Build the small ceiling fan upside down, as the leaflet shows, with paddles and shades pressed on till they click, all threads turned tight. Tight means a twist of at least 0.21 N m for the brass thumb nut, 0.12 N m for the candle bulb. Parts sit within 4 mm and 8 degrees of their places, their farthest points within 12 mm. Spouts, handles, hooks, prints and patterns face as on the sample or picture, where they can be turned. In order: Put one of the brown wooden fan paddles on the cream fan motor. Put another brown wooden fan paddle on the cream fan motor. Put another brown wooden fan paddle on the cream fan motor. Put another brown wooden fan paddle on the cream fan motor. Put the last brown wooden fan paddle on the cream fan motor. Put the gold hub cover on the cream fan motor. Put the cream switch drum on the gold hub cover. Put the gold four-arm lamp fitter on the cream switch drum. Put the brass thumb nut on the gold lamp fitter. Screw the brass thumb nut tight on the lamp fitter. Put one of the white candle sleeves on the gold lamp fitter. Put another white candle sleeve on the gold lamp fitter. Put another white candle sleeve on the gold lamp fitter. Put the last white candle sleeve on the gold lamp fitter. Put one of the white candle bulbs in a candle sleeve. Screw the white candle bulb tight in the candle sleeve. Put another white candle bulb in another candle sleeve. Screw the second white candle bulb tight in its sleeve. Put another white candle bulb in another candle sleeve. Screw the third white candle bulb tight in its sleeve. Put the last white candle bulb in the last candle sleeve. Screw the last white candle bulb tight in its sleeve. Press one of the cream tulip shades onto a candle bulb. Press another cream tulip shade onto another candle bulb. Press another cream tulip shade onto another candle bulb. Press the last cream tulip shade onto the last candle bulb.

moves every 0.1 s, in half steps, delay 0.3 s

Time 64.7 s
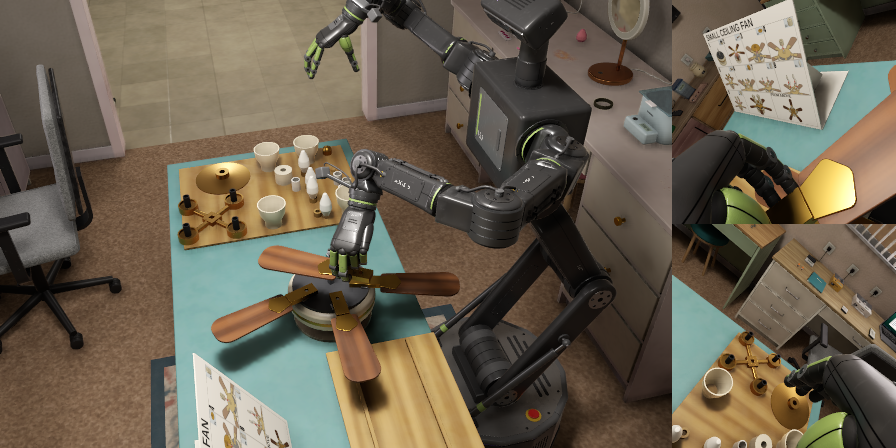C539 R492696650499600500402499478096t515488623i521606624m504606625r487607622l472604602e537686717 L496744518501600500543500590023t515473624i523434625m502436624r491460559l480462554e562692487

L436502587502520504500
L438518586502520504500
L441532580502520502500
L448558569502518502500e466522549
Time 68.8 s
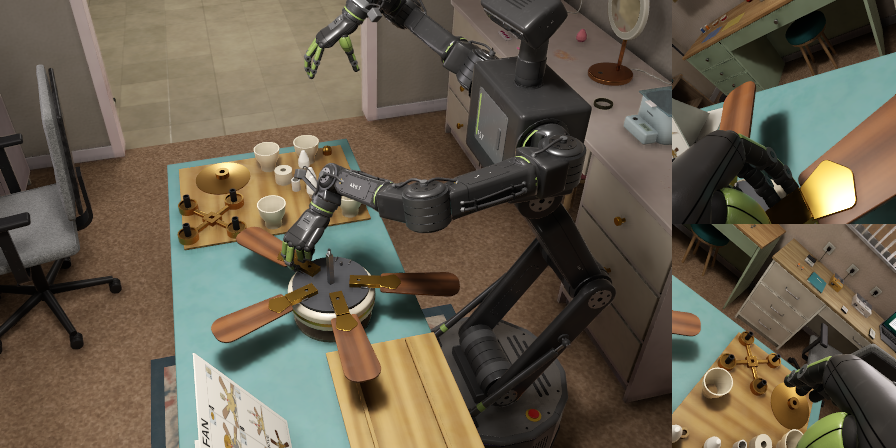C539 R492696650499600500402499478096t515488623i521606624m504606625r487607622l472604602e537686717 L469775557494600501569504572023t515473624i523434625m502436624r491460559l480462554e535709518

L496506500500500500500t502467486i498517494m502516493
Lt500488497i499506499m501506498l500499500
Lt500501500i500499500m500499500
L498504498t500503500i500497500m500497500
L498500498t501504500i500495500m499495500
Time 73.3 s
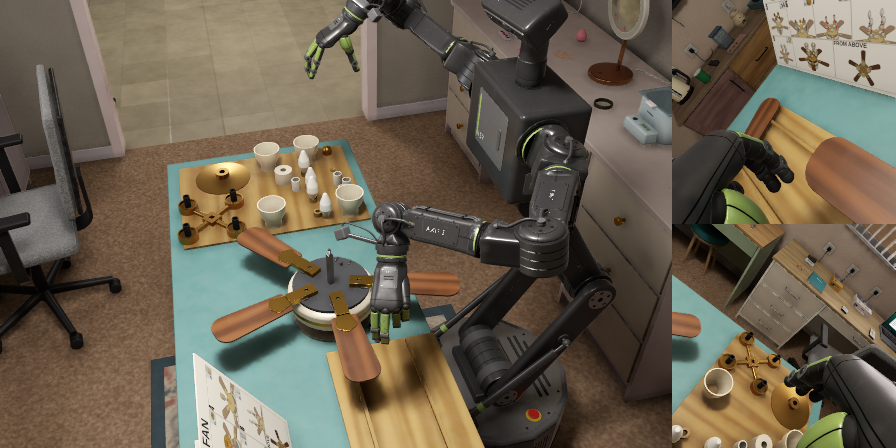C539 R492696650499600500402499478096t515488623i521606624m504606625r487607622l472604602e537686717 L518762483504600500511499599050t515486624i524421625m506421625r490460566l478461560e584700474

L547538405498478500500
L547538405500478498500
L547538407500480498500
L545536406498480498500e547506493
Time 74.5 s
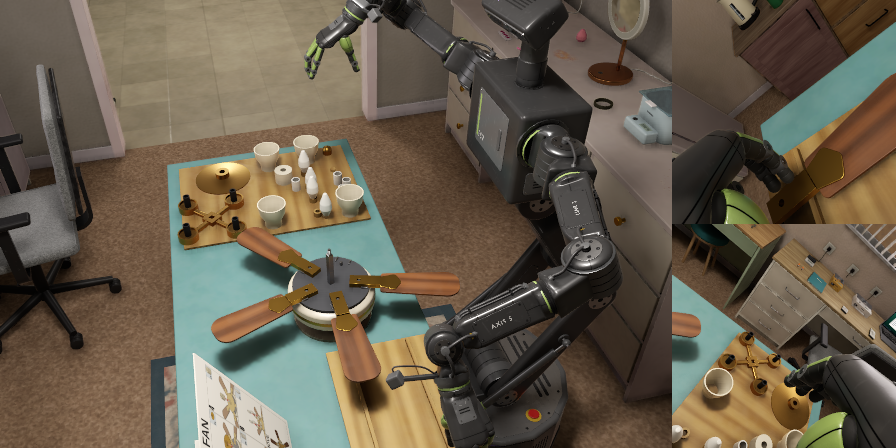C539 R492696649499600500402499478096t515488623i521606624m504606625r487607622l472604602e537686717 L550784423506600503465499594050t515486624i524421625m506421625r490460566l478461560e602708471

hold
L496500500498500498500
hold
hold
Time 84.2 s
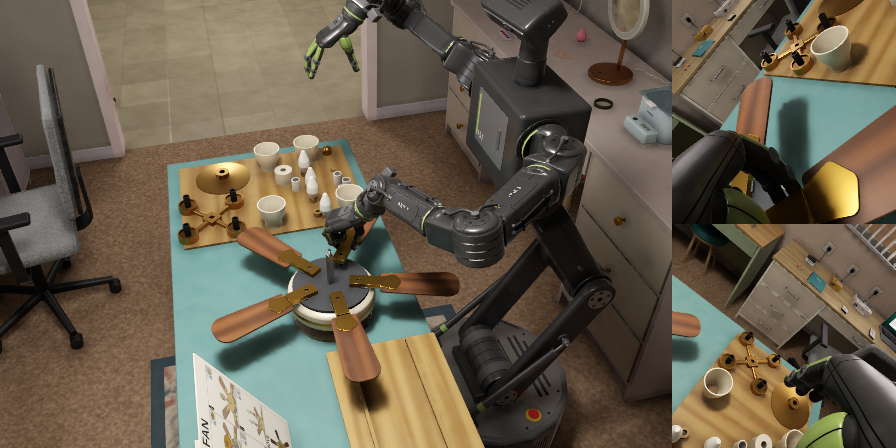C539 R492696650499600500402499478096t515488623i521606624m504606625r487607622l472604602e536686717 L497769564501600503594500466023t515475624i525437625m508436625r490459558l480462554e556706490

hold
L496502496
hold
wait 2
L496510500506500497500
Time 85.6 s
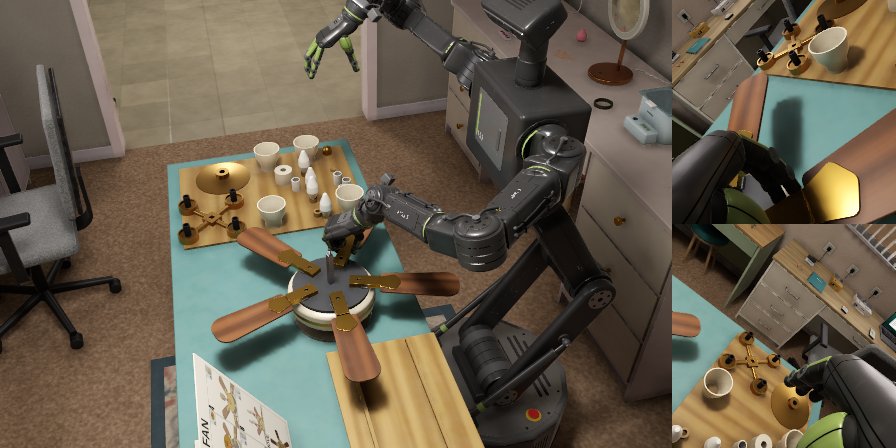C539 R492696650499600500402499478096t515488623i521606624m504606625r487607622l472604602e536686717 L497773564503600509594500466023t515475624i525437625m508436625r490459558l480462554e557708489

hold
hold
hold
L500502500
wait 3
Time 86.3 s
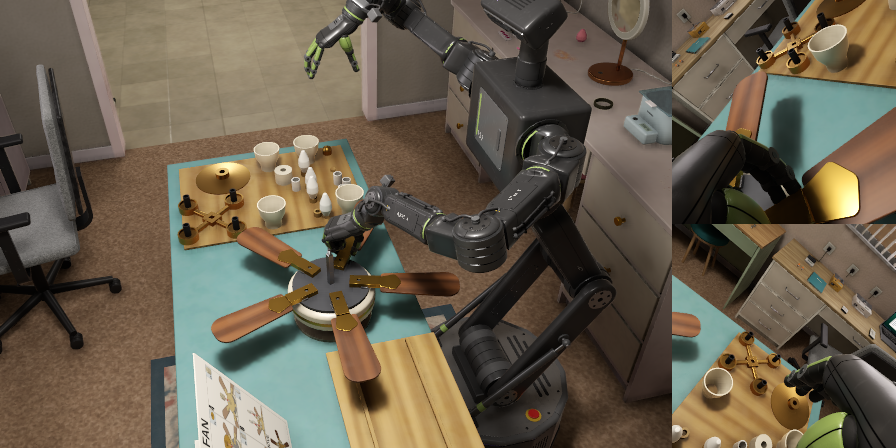C539 R492696650499600500402499478096t515488623i521606624m504606625r487607622l472604602e536686717 L496774564503600509594500466023t515475624i525437625m508436625r490459558l480462554e557708489

L498504502500500500500
L498506502498500502500
L498506502498500504500
L498506502498500504500
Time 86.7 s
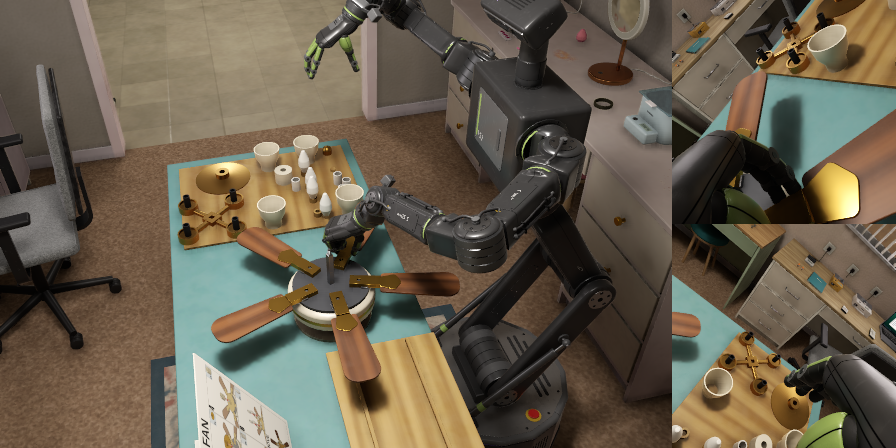C539 R492696650499600500402499478096t515488623i521606624m504606625r487607622l472604602e536686717 L497774564503600509594500466023t515475624i525437625m508436625r490459558l480462554e557708489

L498508502498500504500
L500508502
L500508502498500502500
L500508502498500504500
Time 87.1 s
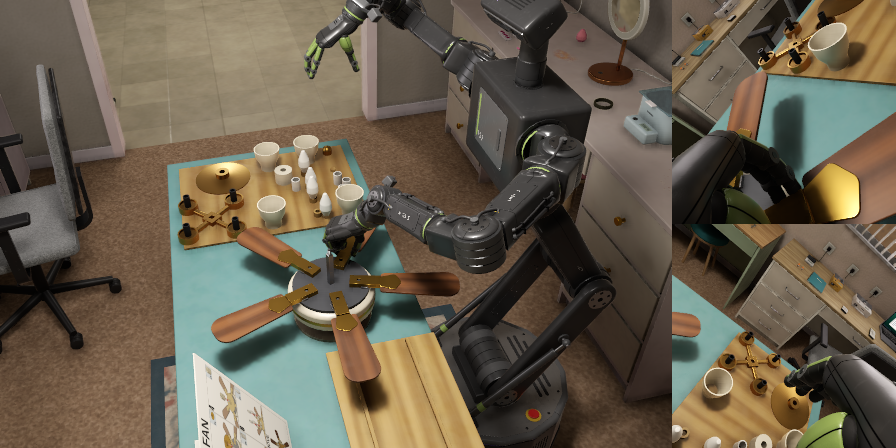C539 R492696650499600500402499478096t515488623i521606624m504606625r487607622l472604602e536686717 L496775565500600506594502466023t515474624i525437625m508436625r490459558l480462554e557709489

hold
hold
Lt505467487i497516494m498516493l499500500
L498502502t501488497i499506498m499506498l499500500
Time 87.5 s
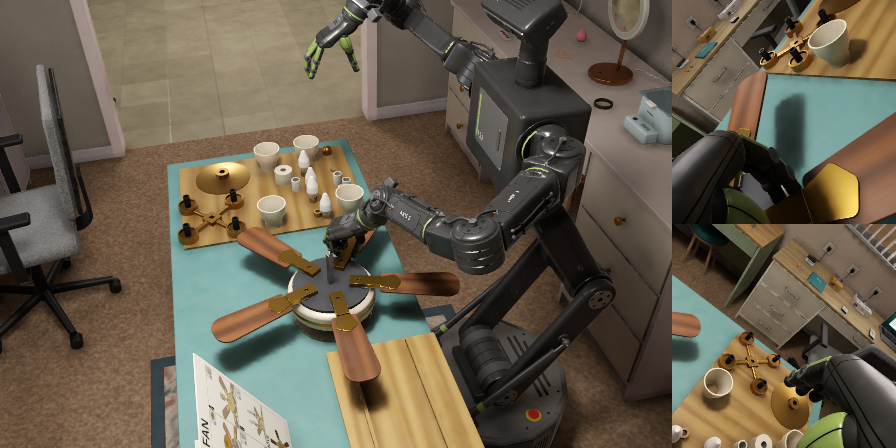C539 R492696650499600500402499478096t515488623i521606624m504606625r487607622l472604602e536686717 L497776565498600504594503467023t514474624i525436625m508436625r490459558l480462554e556710490

Lt500501500i500499500m500499500l501500500
L498498500t500503500i500497500m501497500l501500500
L500484496t501504500i500495500m501495500
L503470488t501511500i500486500m500487500r500501502l500500503
L515478472496504498500t501509500i499488500m499489500r500501506
L525496457492506495500t500505500i498493500m498493500
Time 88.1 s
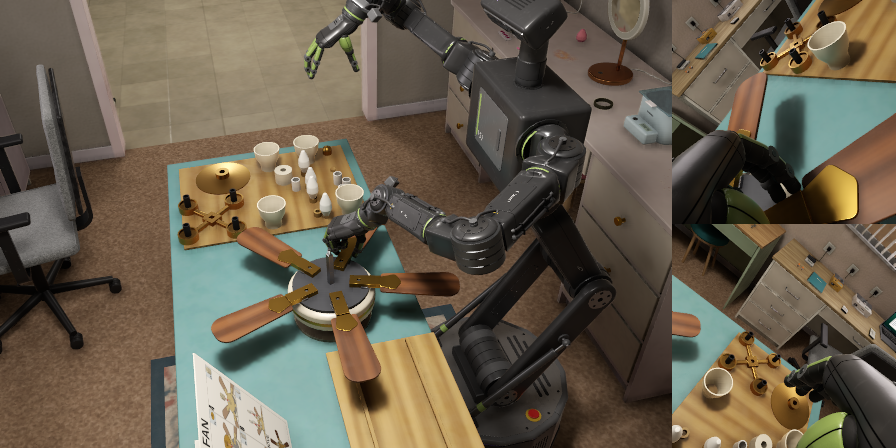C539 R492697650499600500402499478096t515488623i521606624m504606625r487607622l472604602e536686717 L497775565498600505594503466029t514477624i526434625m508433625r490459557l479462554e556710490

L521510460494506495500m499499500l500500502
L511518477t500499500r500500502
L503522490r500500502
L498522498l500499501e504504498
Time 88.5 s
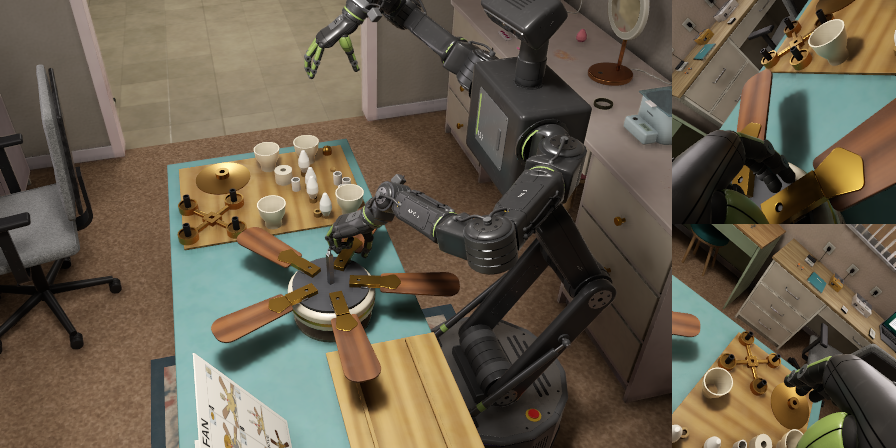C539 R492696650499600500402499478096t515488623i521606624m504606625r487607622l472604602e536686717 L502771558500600501593501463050t515486624i524422625m507421625r490460563l479462557e563706485

L498524498r500500502e502504500
L498530498
L500536496498500496500m500498501l500500501
L500540496i500497501m500497501
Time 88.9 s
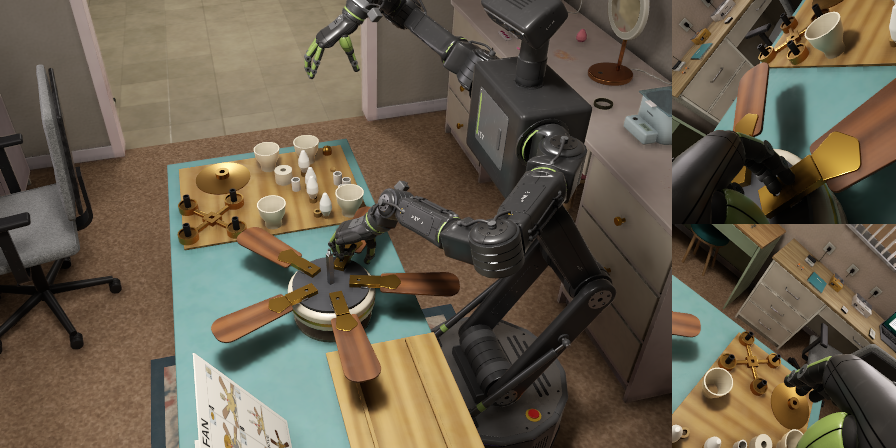C539 R492696650499600500402499478096t515488623i521606624m504606625r487607622l472604602e536686717 L502773557499600501593502463047t515485624i524423625m507423625r490460565l478462558e563707484

L502540496
L502540496i500495502m500495502
Lm500494503
Li501493502m500493503
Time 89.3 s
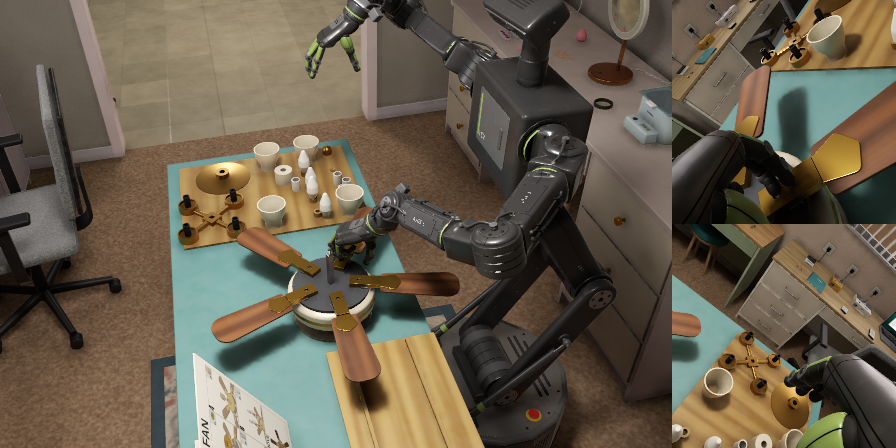C539 R492696650499600500402499478096t515488623i521606624m504606625r487607622l472604602e536686717 L502774557496600503593504462045t515485624i523425624m506425624r491460566l478461559e564708484

L503536494m500492503
L503514494i501492502
L503486492i501491501m500491502
L502450480i501493501
L508416467i500501500m500499500e543444475
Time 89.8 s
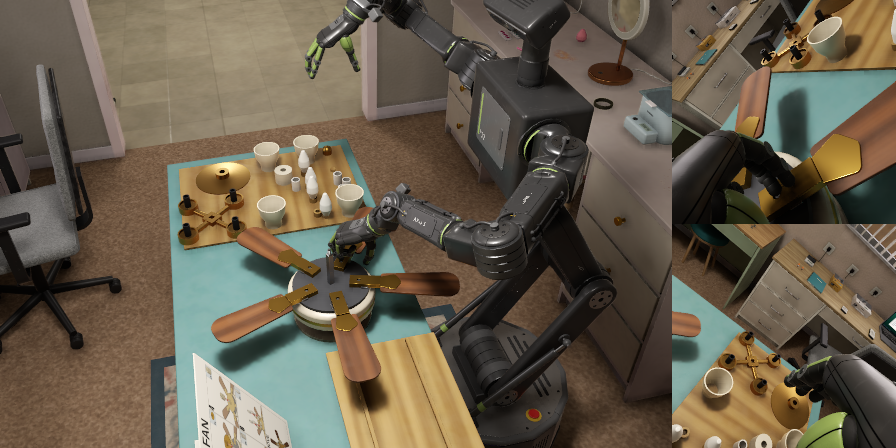C539 R492696650499600500402499478096t515488623i521606624m504606625r487607622l472604602e536686717 L502773557497600503593504462046t515485624i523424625m506424625r491460566l478461560e564708484

L518408450i500504499m500504499e562444469
L519414438i500505499m500505499
L520424428
L519428422
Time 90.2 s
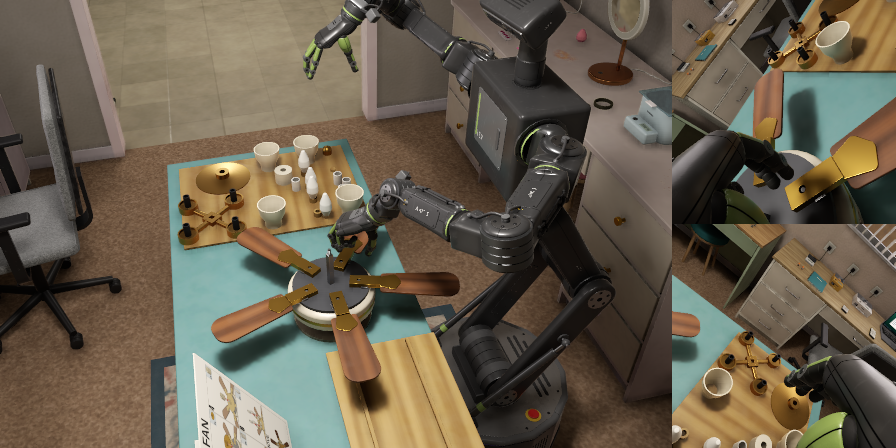C539 R492696650499600500402499478096t515488623i521606624m504606625r487607622l472604602e537686717 L504758550500600501593501463052t515485624i524419626m506418626r491460566l478461560e571699480

L519434420
L519436418
L522436416
L522438416
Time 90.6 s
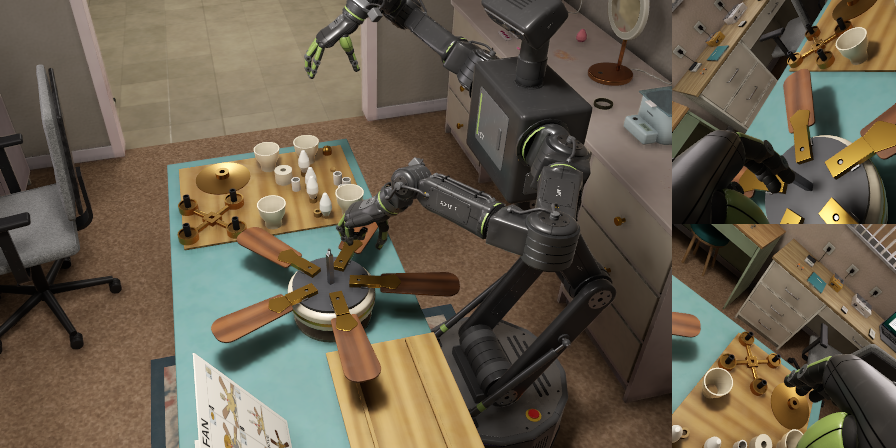C539 R492696650499600500402499478096t515488623i521606624m504606625r487607622l472604602e536686717 L509743536500600501593500463049t515485624i524422625m506421626r491460566l478461560e583696475

L522438416
L522438416
L519442420
L519446424
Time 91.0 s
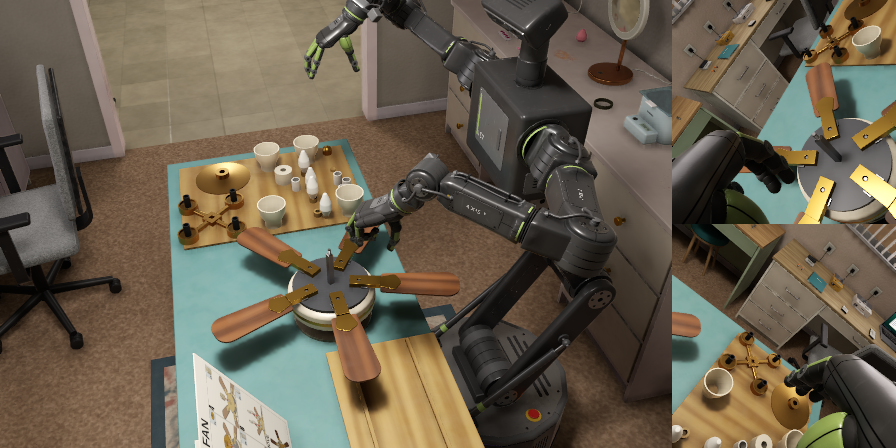C539 R492696650499600500402499478096t515488623i521606624m504606625r487607622l472604602e536686717 L515727516500600501593501463049t515485624i524422625m506421626r491460566l478461560e599696471

L513458441
L508472463
L502488482
hold
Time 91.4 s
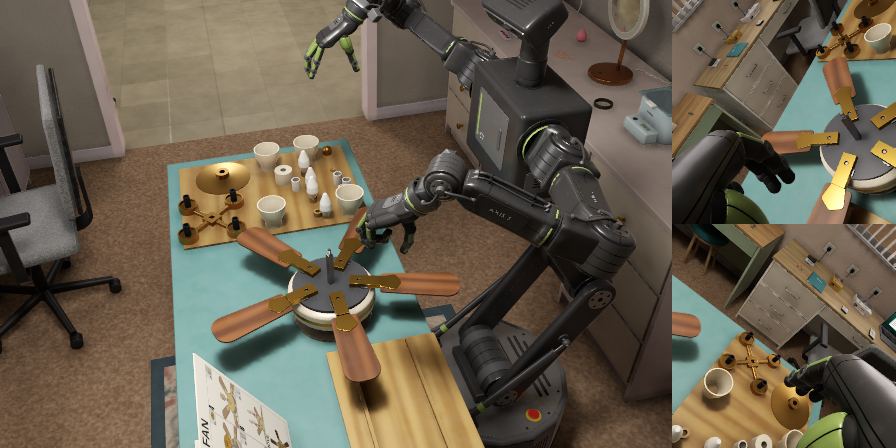C539 R492696650499600500402499478096t515488623i521606624m504606625r487607622l472604602e536686717 L519716501500600501593501462049t515485624i524422625m506421626r491460566l478461560e604696471

hold
hold
hold
L496502500
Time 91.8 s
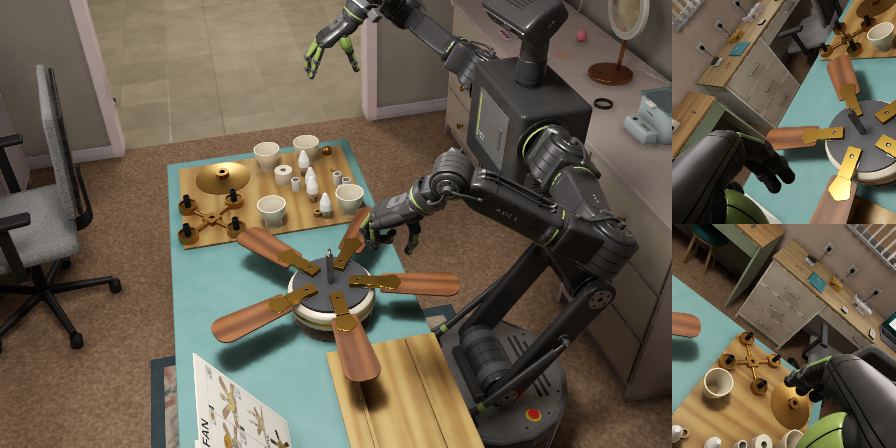C539 R492696650499600500402499478096t515488623i521606624m504606625r487607622l472604602e536686717 L520713497500600501593500462049t515485624i524422625m506421626r491460566l478461560e605696471

hold
L494502501
hold
L496502500
Le520496500
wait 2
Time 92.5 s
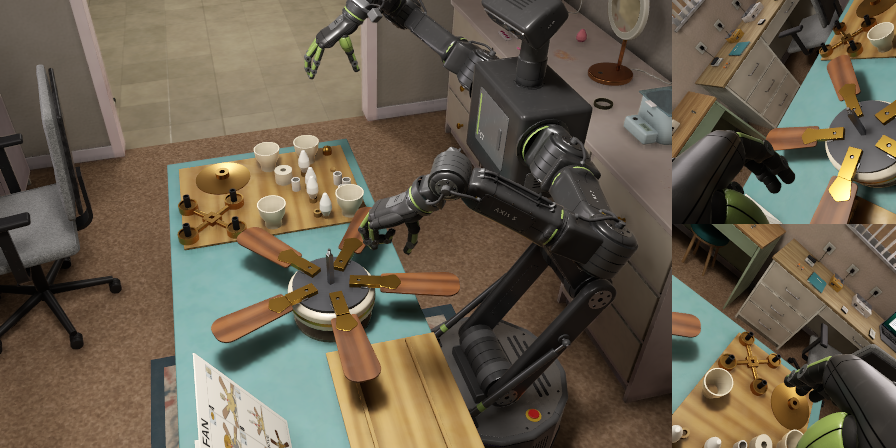C539 R492696650499600500402499478096t515488623i521606624m504606625r487607622l472604602e536686717 L519713498500600501593500462049t515485624i524422625m506421626r491460566l478461560e605696471

B500500501
B499498509
B498493523
B497488539
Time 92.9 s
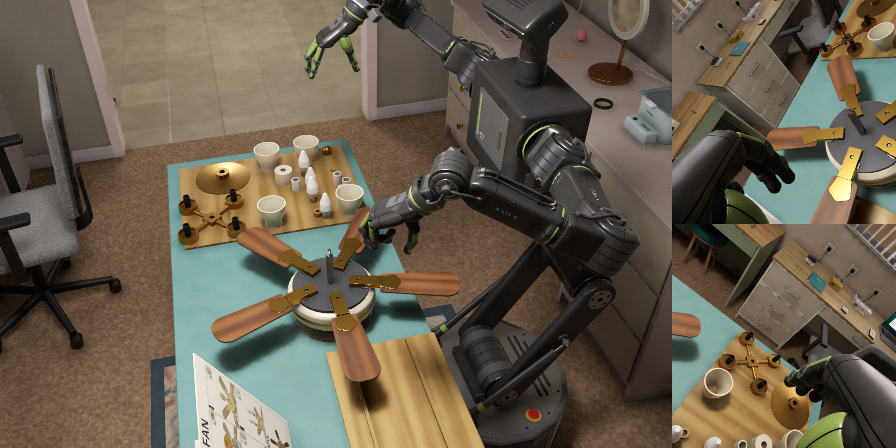C539 R492696650499600500402499478096t515488623i521606624m504606625r487607622l472604602e536686717 L520713498500600501593500462049t515485624i524422625m506421626r491460566l478461560e605695471

B496485553
B495483562
B495481567
B495480568
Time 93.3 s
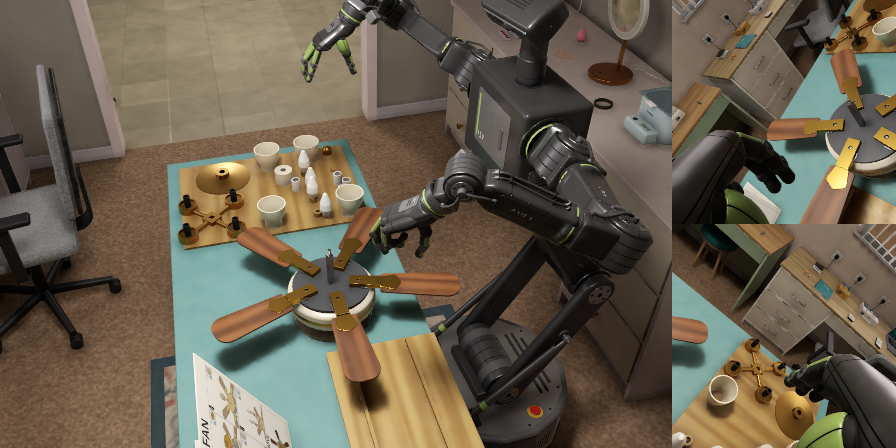C539 R490696644499600500404499472096t515488623i521606624m504606625r487607622l472604602e529686715 L527714494500600501595500469049t515485624i524422625m506421626r491460566l478461560e614695474

B495482565
B497484558
B498487546
B498491531
